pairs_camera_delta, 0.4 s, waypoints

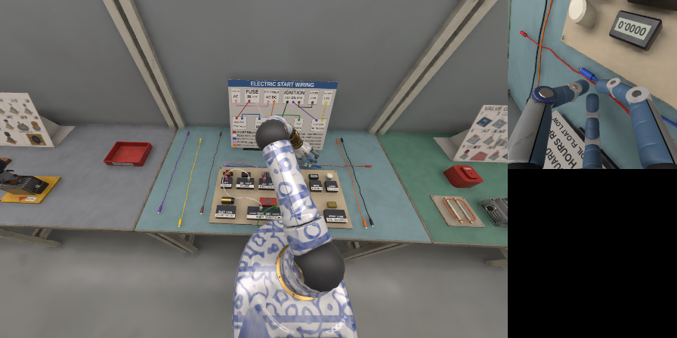R 317 -40 915, 66 53 53, -72 26 65, 11, tips 0 -14 147, 12 7 147, -11 7 147. Base. Head 0 55. Camera 770, 0 -57 -82

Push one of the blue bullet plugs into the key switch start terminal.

position x=+24 y=+12 z=+13 rotation rx=+1.1 ry=-5.2 rz=+3.7 grip=-1 index index_x=+0 index_y=+0 index_z=+0 middle middle_x=+0 middle_y=+0 middle_z=+0 | base forward=+0 left=+0 turn_left=+0.0
